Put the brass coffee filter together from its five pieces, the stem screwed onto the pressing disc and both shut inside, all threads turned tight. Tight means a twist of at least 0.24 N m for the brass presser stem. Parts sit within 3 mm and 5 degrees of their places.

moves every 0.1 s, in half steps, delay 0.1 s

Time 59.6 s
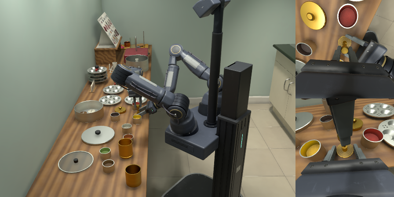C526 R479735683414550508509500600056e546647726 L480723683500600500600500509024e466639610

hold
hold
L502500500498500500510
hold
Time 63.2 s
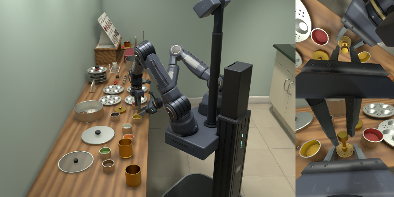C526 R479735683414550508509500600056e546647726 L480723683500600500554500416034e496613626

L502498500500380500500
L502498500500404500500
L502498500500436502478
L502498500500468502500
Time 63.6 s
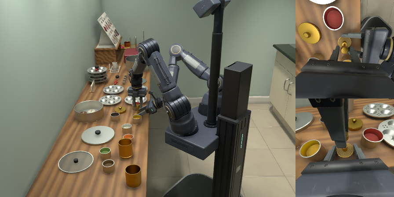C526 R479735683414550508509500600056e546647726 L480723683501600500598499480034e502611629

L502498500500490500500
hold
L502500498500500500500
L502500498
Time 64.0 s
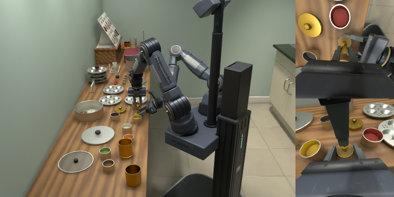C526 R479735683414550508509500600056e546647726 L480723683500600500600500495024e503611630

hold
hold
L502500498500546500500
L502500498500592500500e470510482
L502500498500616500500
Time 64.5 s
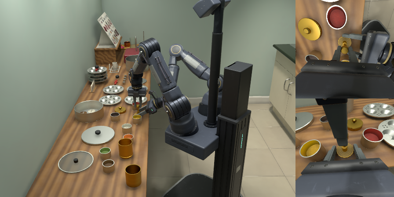C526 R479735683414550508509500600056e546647726 L480723683500600500597500474024e503611629

L502500498500618500500
L502500498500618500500
L502500500500616500500
L502500500500616500500
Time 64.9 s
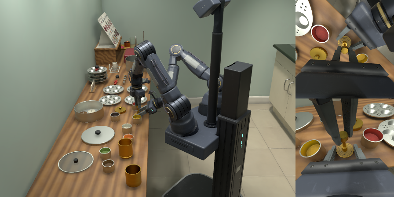C526 R479735683414550508509500600056e546647726 L480723683500600500546500411024e496613625

L502500500500618500500
L502500500500620500500
L502500500500618500500e468518482
L502500500500618500500
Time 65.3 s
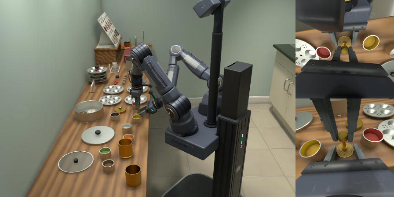C526 R479735683414550508509500600056e546647726 L480723683500600500466500406024e492615622

L500500498500620500500
L502500498500620500500
L502500500500618500500
L502500500500618500500
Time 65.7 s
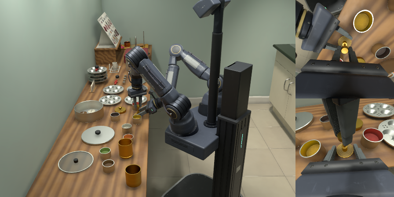C526 R479735683414550508509500600056e546647726 L480723682500600500407500463024e486618619

L502500500500618498500
L502500500500618500500e470524486
L502500500500618500500
L502500500500618500500
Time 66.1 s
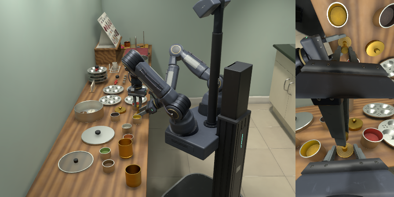C526 R479735683414550508510500600056e546647726 L480723683500600500410500543024e481622616

L502500498500616500500
L502500498500618500500
L502500500500618500500e472530490
L502500500498618500500
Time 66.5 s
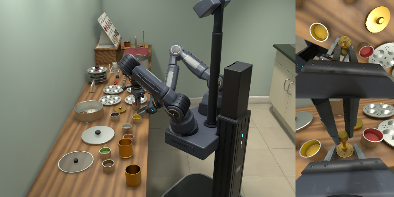C526 R479735683414550508509500600056e546647726 L480723683500600500471500596024e476627614

L502500500500618500500
L502500498500618500500
L502500498500618500500
L502500498500620500500e476534492
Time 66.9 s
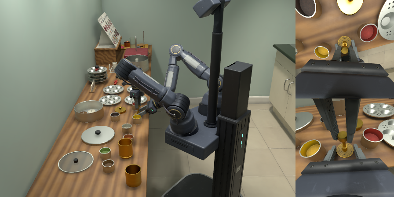C526 R479735683414550508509500600056e546647726 L480723683500600500551500586024e471632612

L502500500500620500500
L502500500500622500500
L502500500500612500500
L502500498500574500500e486524496
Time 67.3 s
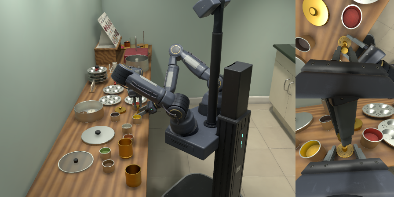C526 R479735683414550509510500599056e546647726 L480723683500600500598500521024e467638610

L502500500500532500500
hold
L502500500
L502500500500500502510
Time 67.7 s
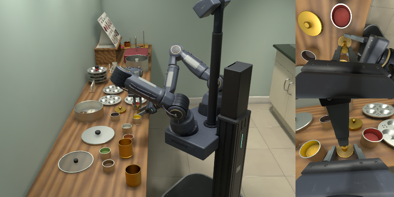C526 R479735683414550509510500599056e546647726 L480723683501600500600499498024e465641609

hold
hold
L502500500
hold
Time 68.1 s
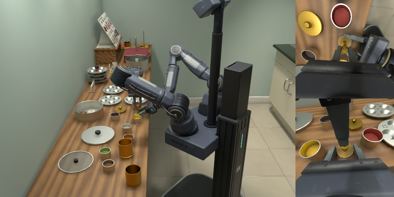C526 R479735683414550508510500600056e546647726 L480723683500600500600500499029e465641610

hold
L502498500500496500500
L502498500500468500500
L502498500500438500500
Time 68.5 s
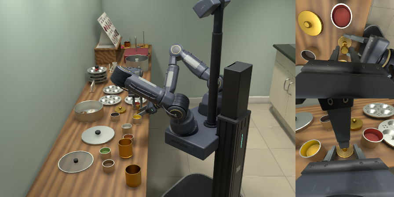C526 R479735683414550508509500600056e546647726 L480723683500600500600500501034e465641610

L502498500500422500500
L502498498500420500500
L502498498500438500500e506488502
L502498500500458500478
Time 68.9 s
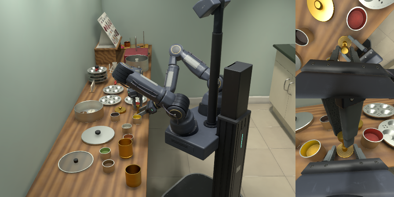C526 R479735683414550508509500600056e546647726 L480723682500600500586500551034e468637611

L502500500500478500500
hold
hold
hold
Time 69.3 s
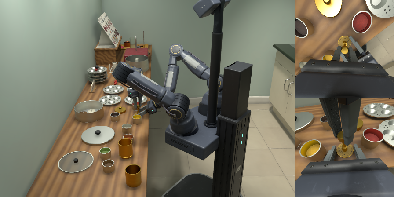C526 R479735683414550508509500600056e546647726 L480723683500600500578500563024e468636611

hold
L502498500500534500500
L502498500500570500500
L502498498500590500500
L502498498502586500500e484526492
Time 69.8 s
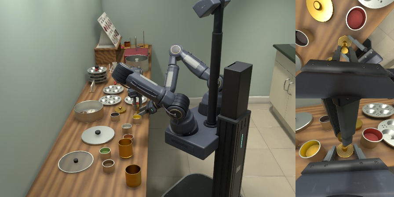C526 R479735683414550509511500599056e546647726 L480723683500600500593500537024e468637611

L502498500500556500500
L502498500500526500500
hold
hold
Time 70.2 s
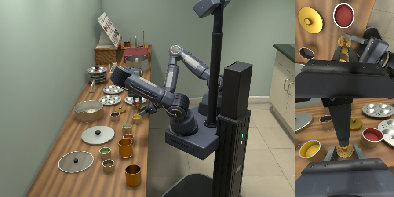C526 R479735683414550509510500599056e546647726 L480723682500600500600500506024e465640610

R502498498500498500516
hold
hold
hold
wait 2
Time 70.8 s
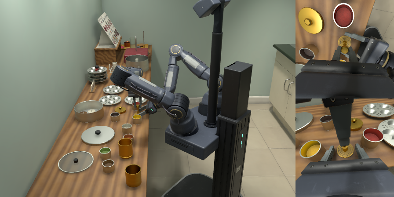C526 R479735683414550509510500600072e546647726 L480723682500600500600500505024e465640610

hold
L502494500
L502486498500498500500
L502462494500490502500
R504498500 L500440484500478502500
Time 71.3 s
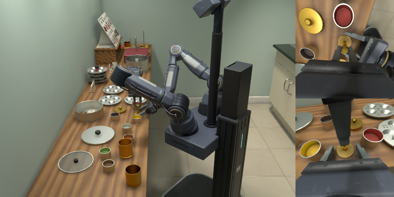C526 R479735683414550508510500600072e546647726 L480722682501600500600499505024e466640609

R506494500 L497426452500452500500
R510488500500500500508 L493426416500428500500
R524470496500500498500 L491434394500418500500
R540452496500498494500 L491448392500424500500
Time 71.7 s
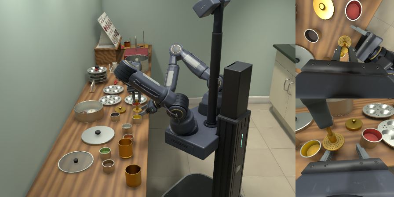C526 R479734683414550508510500600072e546646726 L479709673500600500593500536024e474628598

R544440498500496484500 L491460398500432500500e599440421
R542438500500496474500 L491466404498440500500
R534440498498496468500 L493472414498448500500
R530440498498494466500 L493474420500452500500
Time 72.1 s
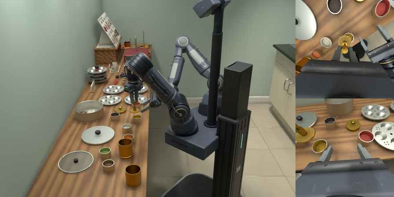C526 R487724682420559507508499600080e558630724 L477700653500600500565500576024e495615581

R524444500498496470500 L493478426500456500500
R520450498498496476500 L493482430498460500500
R516458498498498480500 L493482424498456500500
R514460498498498484500 L493480414500450500500
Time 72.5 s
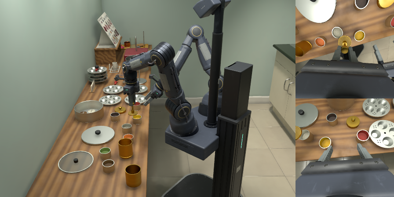C526 R492713682433574503504499600080e574612712 L475696637500600500538500592024e520603583

R514466500500498486500 L493480402500444500500
R514468500500498488500 L491480390500438500500
R512480500500498490500 L489482378498430500500e542494546
R510488498 L487486372498424500500e520496542
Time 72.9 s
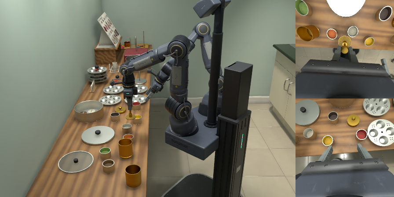C526 R494705682441581502503500600080e582608710 L473692618500600501500499600024e539599594

L487492368498420500500e496498532
L487500368498416500500e476500516
R502500500 L489512374498412500500e460500502
L491526386498412500500e450502489
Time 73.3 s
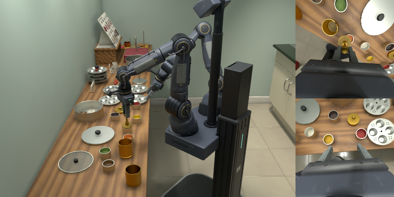C526 R495704682443582501502500600080e583608711 L469691592500600501447500585024e540599601

L493536422498430500500
L498540454498452500500
L500528484500478500500
L502514496
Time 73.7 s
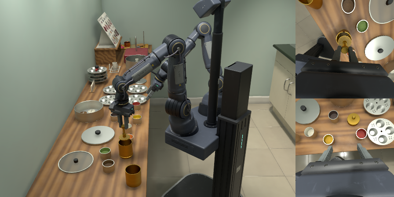C526 R495704681443582501502500600080e583608711 L467697574500600500413500549024e531599598

hold
hold
hold
L502502500
L504508500
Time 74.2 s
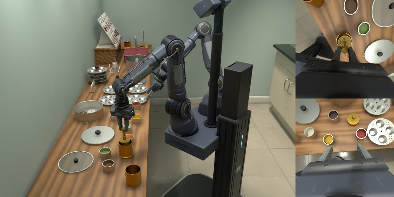C526 R495704682443582501502500600080e583608711 L467699574500600500411500546024e530599596

L506522500
L506536500
L504548500
L502552498
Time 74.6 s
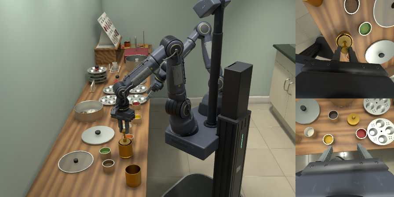C526 R495704682443582501502500600080e583608711 L468704574500600500411500546024e528600594

L502554500
L502552500
L504544500
L504532500
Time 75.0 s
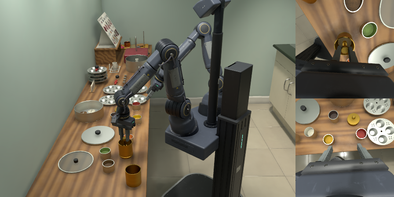C526 R495704682443582501502500600080e583608711 L468715574500600500411500546024e522602587

L502524500
L502518500
L502512500
L502508500
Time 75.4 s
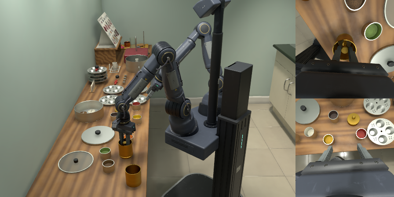C526 R495704682443582501502500600080e583608711 L468721574500600500411500546024e519604583

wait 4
L504498500500500500511
hold
hold
hold
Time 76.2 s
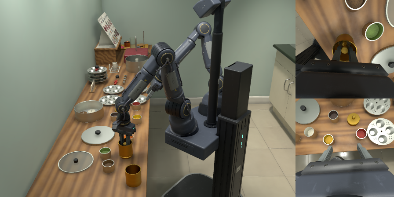C526 R495704682443582501502500600080e583608711 L468722574500600500411500546024e518604582

hold
hold
L502496500
L502492500
L498472500500498502500
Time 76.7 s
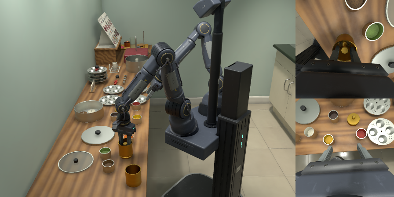C526 R495704682443582501502500600080e583608711 L468722574500600500411500546035e518604582

L494446496500494502500
L470430486500474504540
L434432469500444506540
L416444461500418510540
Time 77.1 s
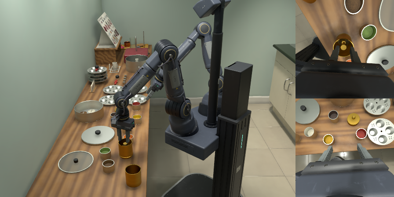C526 R495704682443582501502500600080e583608711 L465713573499600500408499539035e522602587

L426454463502402514540
L452464475506396516540
L476472484508394516540
L494482494510394516531
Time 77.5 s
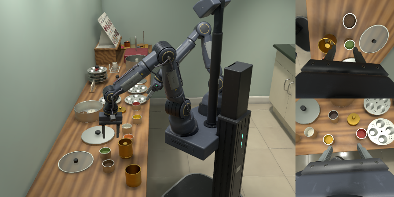C526 R495704681443582501502500600080e583608711 L450704566491600499403491477063e520603584

L510490502512394516500e520488538
L528500510516396518500
L546510518518398518500
L566522529520402518500
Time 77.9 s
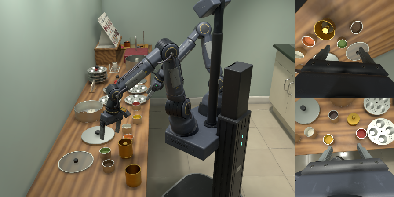C526 R495704682443582501502500600080e583608711 L451702565481598497446487417094e524601591

L586534537520406516500
L582540535518426512500
L558538525512456508500
L532532514506480504500
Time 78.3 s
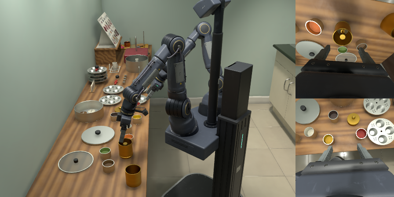C526 R495704682443582501502500600080e583608711 L466708572473596495507497400094e532599604

L512520504
L502508500500498500500
hold
hold
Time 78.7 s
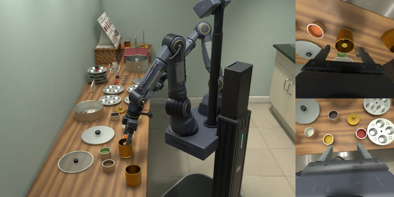C526 R495704682443582501502500600080e583608711 L469713574471596495517500401094e532599604

hold
L500508500
L498520500
L494536498
L490544496
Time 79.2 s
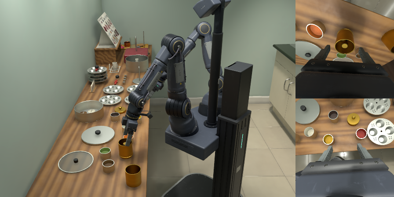C526 R495704682443582501502500600080e583608711 L469715574471596495517500401094e530599602

L488546496
L488540498
L492526500
L496514500
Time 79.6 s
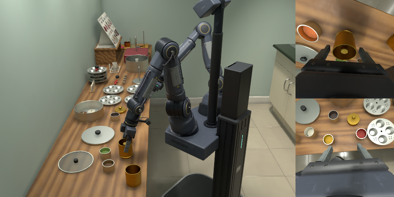C526 R495704682443582501502500600080e583608711 L467724573472596495517500401094e522601591

L500506500
hold
hold
L502498500500500500466
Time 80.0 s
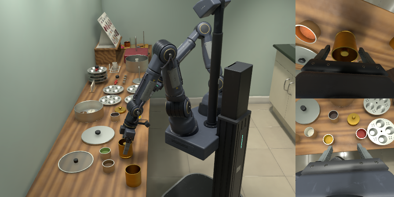C526 R495704682443582501502500600080e583608711 L466726573472596495517500401094e521602587

hold
hold
hold
hold
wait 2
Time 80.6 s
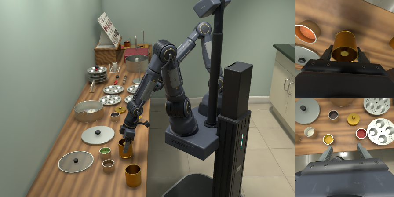C526 R495704682443582501502500600080e583608711 L466726573472596495517500401072e521602587

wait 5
L502500498
hold
hold
L504496500
L504488498
L504466490500498500500
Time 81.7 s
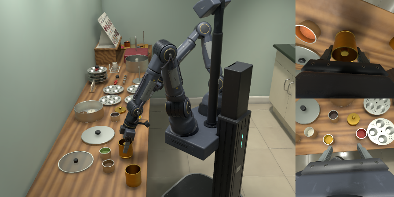C526 R495704682443582501502500600080e583608711 L466726573472596495517500401072e521602587

L506442480500496500500
L512418454500492500500
L519410428500490500500
L525414402500486502500
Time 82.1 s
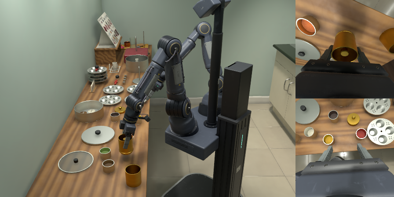C526 R495704682443582501502500600080e583608711 L467714566472596494521500402072e527600597

L529424388500486502500
L531438378500484500500
L533454374500484498500
L533478372498482500500
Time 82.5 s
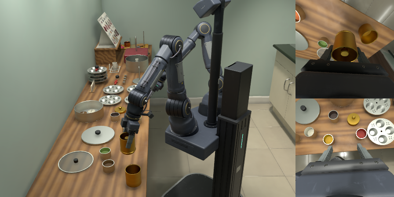C526 R495704682443582501502500600080e583608711 L472699544472596492531501405072e529599601

L531502380498484500500
L523528416498486500500
L514540454
L506534484498496500500
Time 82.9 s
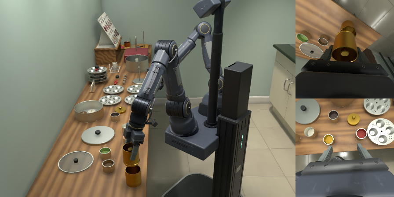C526 R495704681443582501502500600080e583608711 L477701523474596489540500408072e522602589

L504516498500498500500
L502502502
hold
hold
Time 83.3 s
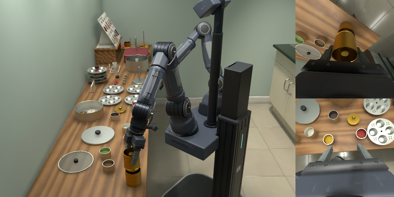C526 R495704682443582501502500600080e583608711 L478705521474596488541500409072e520603586

L502498502
hold
L504500500
L506504500
L508506500
L506508500
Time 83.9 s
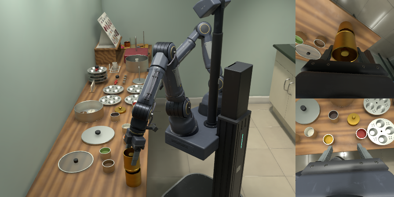C526 R495704681443582501502500600080e583608711 L478706521474596488541500409072e520603585

L504508500
L502508500
L502506500
L502508502
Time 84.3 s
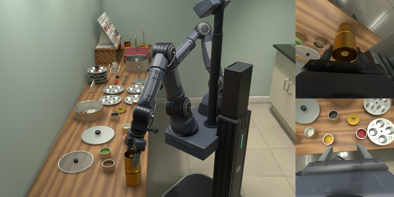C526 R495704681443582501502500600080e583608711 L478708521474596488541500409072e519603584

L502508502
L502508502
hold
L502496500
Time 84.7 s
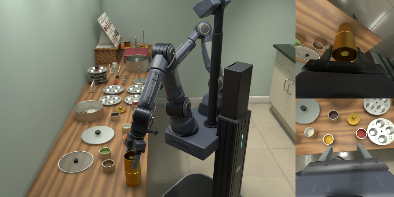C526 R495704681443582501502500600080e583608711 L478710521474596488541500409072e519604583

L502496500
hold
L504498502
hold
